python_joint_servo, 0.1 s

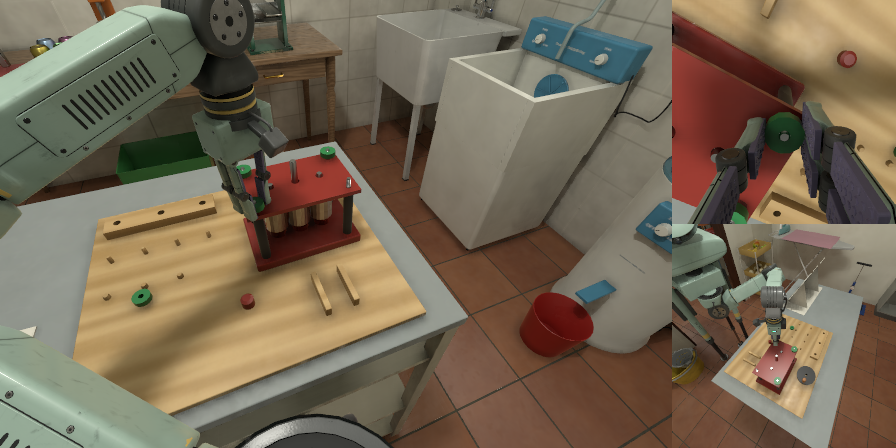R joints -66 108 66 109 64 105 88, 633 50 169, 0 0 -100, -66 75 0, 27. Torso joints 579. Base. Head -10 45. Camera 236 -14 492, 70 -12 -70, -17 -99 0
arm.servo_j([-1.156, 1.889, 1.146, 1.908, 1.112, 1.836, 1.537])
arm.gripper.move(0.027)
torso.move(0.579)
base.move(0.000, 0.000, 0.000)
head.move(-0.168, 0.781)

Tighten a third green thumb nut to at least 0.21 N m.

arm.servo_j([-1.149, 1.876, 1.142, 1.908, 1.120, 1.848, 2.011])
arm.gripper.move(0.018)
